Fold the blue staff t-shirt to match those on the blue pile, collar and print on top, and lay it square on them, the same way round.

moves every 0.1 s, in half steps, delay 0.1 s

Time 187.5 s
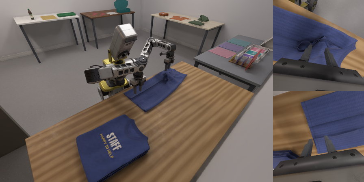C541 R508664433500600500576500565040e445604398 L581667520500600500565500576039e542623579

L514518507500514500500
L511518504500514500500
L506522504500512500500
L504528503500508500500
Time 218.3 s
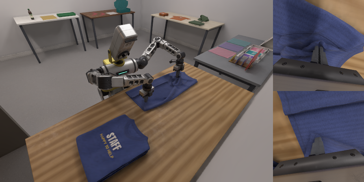C541 R525684428500600500575500566000e460615399 L606681510507599492575500566003e557619570

R500504500
hold
hold
hold
R500502500 L500502500
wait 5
L500504500
L500506500
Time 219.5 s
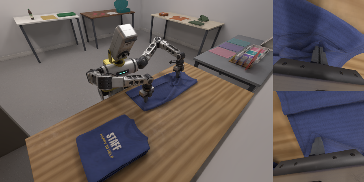C541 R525685428501600500575500566000e460616398 L607683510507599492575500566003e557620570

R495502498
R489502496
R487502495
R488502497
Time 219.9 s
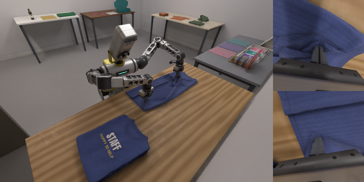C541 R524685428501600500575499566000e459616398 L607683510507599492575500566003e557620570

R488502497
R487500495
R487502495
R488502497
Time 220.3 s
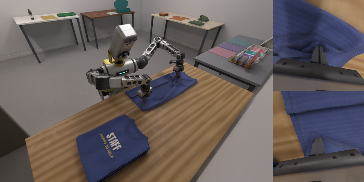C541 R521685427501600500575499566000e457615397 L607683510507599492575500566003e557620570

R488500497
R487500495
R487502495
R487502495
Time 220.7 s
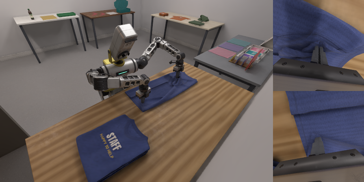C541 R518685426501600500575499566000e455615395 L607683510507599492575500566003e557620570

R488502497
R488502497
R487502495
R485502496
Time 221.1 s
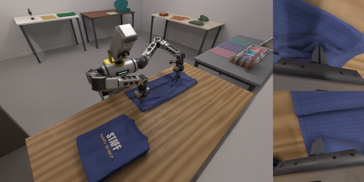C541 R516685426501600500575499566000e452615394 L607683510507599492575500566003e557620570

R487502495
R488500497
hold
R497502499
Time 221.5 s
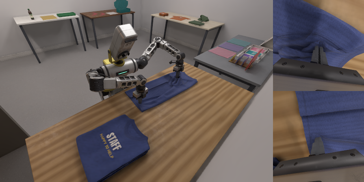C541 R513685425501600500575499566000e450615393 L607683510507599492575500566003e557620570

hold
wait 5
R500494500 L496496502
R500488500 L494488505502502499525
R500484500501500502500 L491484509
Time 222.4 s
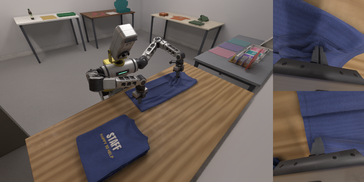C541 R513685425500600500575500566000e449615393 L606683510507599492575500566003e557619570

R500482500 L490484511500500500512
R500480500 L489486514501500502500
R500478500 L487484515
R500478500 L485482516503500501500
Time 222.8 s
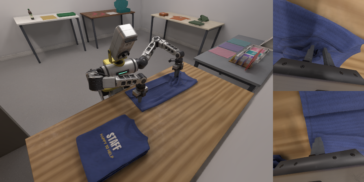C541 R513681425500600501575500566000e449613394 L604680513507600493576500565029e554618572

R500478500498500501510e496484506 L486482518503500501503
R499478498498500501507e497484508 L486482518504500503500
R501476497500500500507e496486506 L487482515502500504500
R501476497 L487480510502500504500
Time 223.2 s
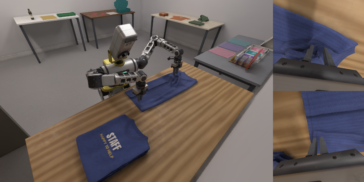C541 R512676425499600500575501566005e448610395 L601676516506600494576499565032e550617573

R501476497500500500505 L490476507504500503500
R501476497 L490476507
R502476495500500500506 L489476505504500503500
R502478495 L488476503
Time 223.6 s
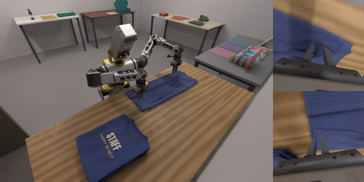C541 R513671424499600500575500566015e447609396 L599671518504600496576500565032e548615574

R501480493500500500504 L490476502504500503500
R501480493 L492474502
R501480493500500500505 L493474499502500504500
R502480495 L492476497
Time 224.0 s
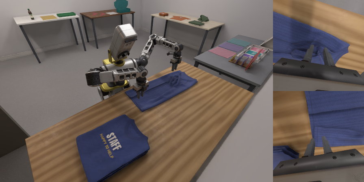C541 R513666423499600500575500566025e446607396 L597666519502600498576499565032e547614573

R504482494500500500503 L494478496503500501500
R503484492 L494478496503500501500
R501486493 L496480495
L496488497501500502500
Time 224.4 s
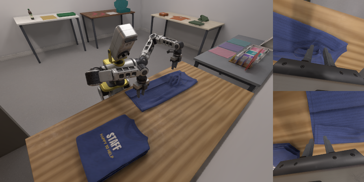C541 R514663421499600500575500566033e446606396 L595661518501600500576500565032e547612572

hold
hold
R500500500
L502502499
L510502489500494500500
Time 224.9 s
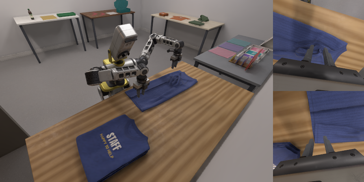C541 R514662421499600500575500566033e446606396 L595659518500600500576500565032e547612572

L520502477500490500500
L524502471500488500500
L526504470500486500503
L526506470500484500500
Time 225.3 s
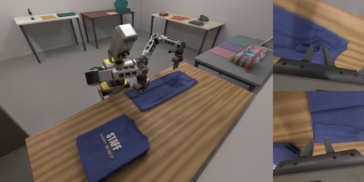C541 R514661421499600500575500566033e446606396 L598659514500600500572500570032e552611569

L527508468500482500500
L526510470500482500500
L524514471499482498500
L521516475499482498500
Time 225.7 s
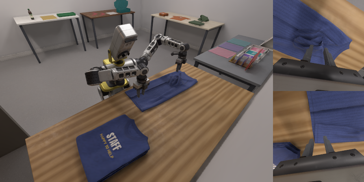C541 R514661421499600500575500566033e446606397 L604661507499600500562500578035e559611564

L518518478500482500500
L516520482500482500500
L511520486500482500503
L506522490500482500500
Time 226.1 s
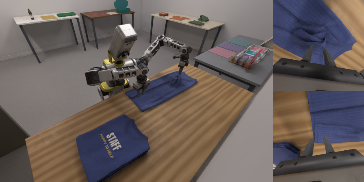C541 R514661421499600500575500566033e446606397 L608665502500600500551500586035e564612560

L504524494500482500500
L501530497500486500500
L500534500500492500503
L500540500499496498500
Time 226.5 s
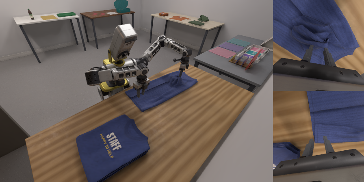C541 R514661421499600500575500566033e446606397 L609670501500600500540500592038e566612559

L498544501499496498500
L496546502500496500500
L496540502500496500497
L496524502
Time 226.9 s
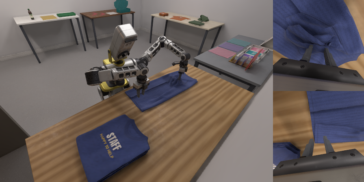C541 R514661421499600500575500566033e446606396 L608679501500600500537500593038e566614559

L498508501500498500500
hold
hold
hold
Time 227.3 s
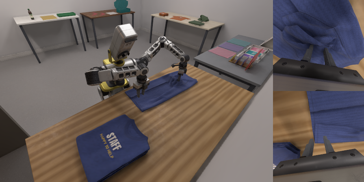C541 R514661421499600500575500566033e446606396 L608682501500600500535500594035e567614559

hold
L502502499500500500503
hold
L500502500
L500508500500500500497
L500512500
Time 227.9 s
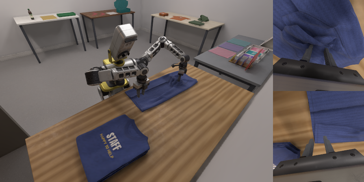C541 R514661421499600500575500566033e446606396 L608682501500600500535500594038e567614559

L500508500
hold
hold
L500504500
L500506500
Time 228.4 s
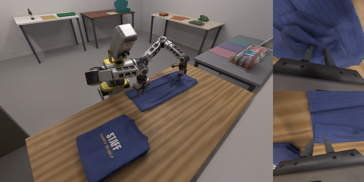C541 R514661421499600500575500566033e446606396 L608684501500600500535500594035e567615559

L500506500500500500503
hold
L500504500500500500497
hold
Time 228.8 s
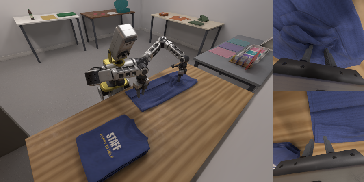C541 R513661421500600500575500566033e446606396 L608684501501600500535500594038e567615559

hold
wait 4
L500502500501502502503
L500490500
L500478500498500501497
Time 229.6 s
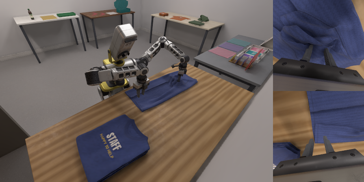C541 R514661421499600500575500566033e446606396 L608684501500600501536499593038e567615559

L500466500
L498460501
L497460499500504500500
L496460502501506502500
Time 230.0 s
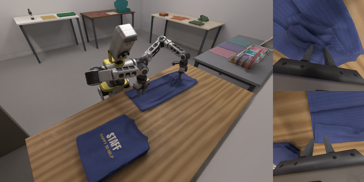C541 R514661421499600500575500566033e446606396 L608676501500600500536500593035e566613560

L493462503501508502500
L487462506500512500503
L483462510500514500500
L476464514500512500500
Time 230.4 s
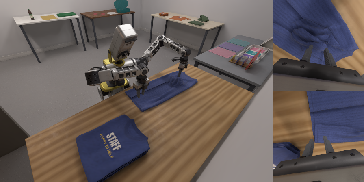C541 R514661421499600500575500566033e446606397 L606668502500600500543500590038e564612560

L470468516500512500500
L466470518500512500500
L465472519500512500500
L465474519500510500500
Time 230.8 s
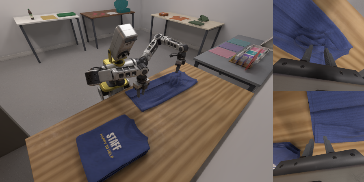C541 R514661421499600500575500566033e446606396 L599661506500600500551500586038e558610564

L466478518501508502500
L470484516501508502500
L480492509
hold
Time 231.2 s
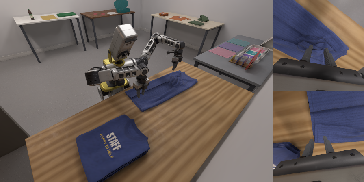C541 R514661421499600500575500566033e446606396 L593657509499600500556500583038e552609568

hold
hold
B497500505
B490500518
R501500502 B480499536
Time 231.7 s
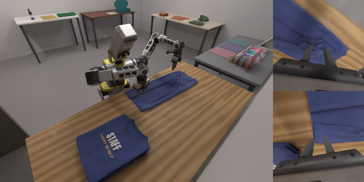C541 R514662421499600500575500566033e446606397 L592657510499600500556500583038e551609569

L500498504 B470499552
B465498560
R501498502 L500500504 B465498561
R500500500 B469498554
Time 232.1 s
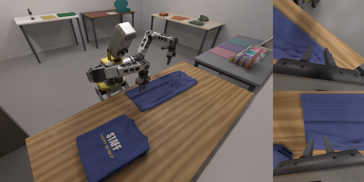C541 R517662438499600500565500576033e453606404 L583657537499600500544500590038e534609589

L499500498 B477499540
B488500522
L502500495500500500500
hold
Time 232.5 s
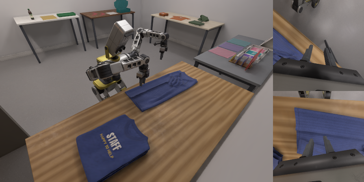C541 R518661454500600500556501583033e459606412 L570657560499600500532501595038e515609606

R499500498
L500500500
hold
hold
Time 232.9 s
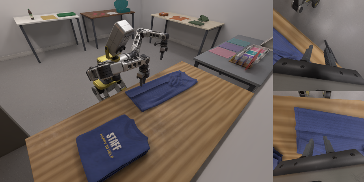C541 R518661453499600500556500583033e459606412 L571657559499600500533501595038e516609605

hold
R500496500 L500496500
R500484500e500484500 L500484500e500484500
R500470500e500468500 L500470500e500468500
R500456500e500458500 L500456500e500458500
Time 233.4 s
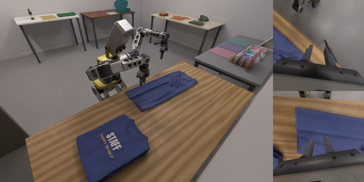C541 R518659453499600500556500583033e459605412 L571654559499600500533501595038e516608605

R500448500e499456503 L500448500e499456498
R500450500e499456503 L500450500e499458498
R500460500e500460500 L500460500e500462500
R500464500e502462499 L500464500e501462502
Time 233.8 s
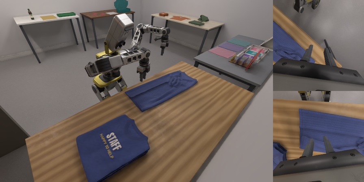C541 R518649453499600500556500583033e459596412 L571644559499600500532500595038e516599605

R500460500e502460499 L500460500e500460500
R500460500e500460500 L500460500e500458500
R500462500e500460500 L500460500e500460500
R500462500e500460500 L500462500e500460500
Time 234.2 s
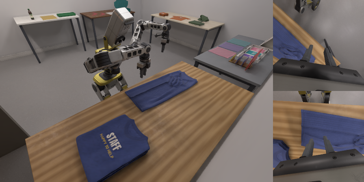C541 R518640453499600500556500583033e459587412 L571636559499600500532501595038e516591605

R500460500e500460500 L500462500e500460500
R500466500e502462499 L500468500e499462503
R500482500e501472497 L500480500e499470503
R500496500
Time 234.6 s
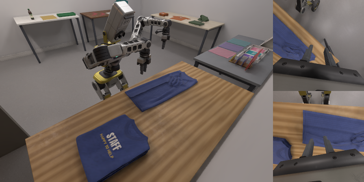C541 R518633453500600500556500583033e459579412 L571628559499600500533501595038e516582605

L500500500
hold
hold
hold
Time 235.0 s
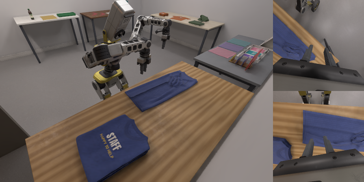C541 R518633453499600500556500583033e459577412 L571628559499600500533501595038e516581605

L500500500
L499504498498500501500
L497512495495500503500e505516506
L496522491494500505500e512528512
L493528486490502507500e518538514
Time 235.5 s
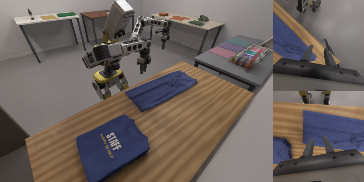C541 R518633453499600500556500583033e459578412 L571630558498600497532503595038e516582606

L492536477488504508500e522546514
L490540469487504510500e528554513
L488544459485506511500e536562510
L485544450484510512500e542566505
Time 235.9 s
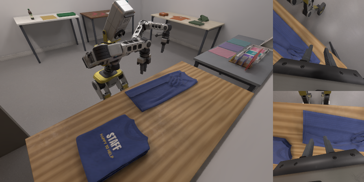C541 R518633453499600500556500583033e459578412 L569638553491599489534514593038e521591609

L482542438485514511500e549566497
L480538430487518510500e558564486
L477532423488520508500e560562478
L473524420491522504500e564552468
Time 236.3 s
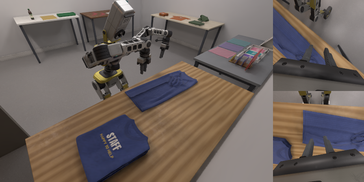C541 R518633453499600500556500583033e459577412 L565647540482596480543526587038e531605608

L471516419495526503500e568544461
L470510421499528498500e568528452
L468504427502528495500e566514447
L467500434503526492500
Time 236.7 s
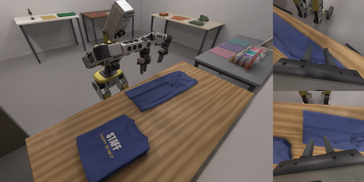C541 R518633453499600500556500583033e459578412 L559650523478596481558528576038e545614600

L471494443506526489500e554498441
Re500496500 L473492453507524486500e546482443
L478492462508520485500e535470448
L480490467509518482500e532466450
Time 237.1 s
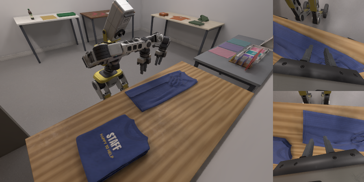C541 R518633453499600500556500583033e459577412 L553649511483598489572520566038e557614588

L485490474509516481500e523462456
L490492483508512483500e516468464
L493492490507508486500e511472471
L497496493506506490500e508478479
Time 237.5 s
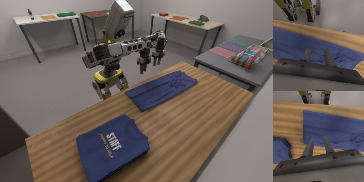C541 R518633453499600500556500583033e459577412 L550647506495600497581505558038e562607579

L497496495504504494500e504484485
L499498498503502496500
L500500500501502497500
L500500500
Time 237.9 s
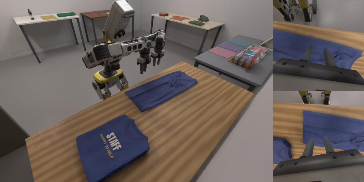C541 R518633453499600500556500583033e459577412 L550646505500600500583500556038e563603575

hold
hold
R502504486500502500500 L489502490
R504508471500506500500 L476504478
R505510464500508500500 L468504471
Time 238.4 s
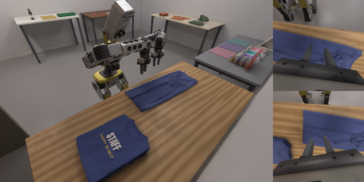C541 R518633452499600500556500583033e458578412 L549647505500600500583500556038e564603574

R505512464500508500503 L468506469
R506514462500508500500 L465508468
R505516460500508500500 L464508466
R505518460500508500500 L461508465
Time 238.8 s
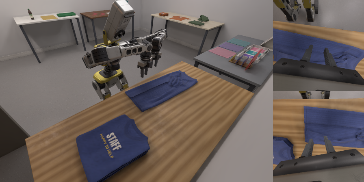C541 R519636445499600500561500579036e457580409 L542648498500600500583500556038e566599566

R506518462500510500500 L461510465e506476446
R506520462500510500500 L460512461
R504522461499510498500 L460512461
R504526461499510498500 L457514461
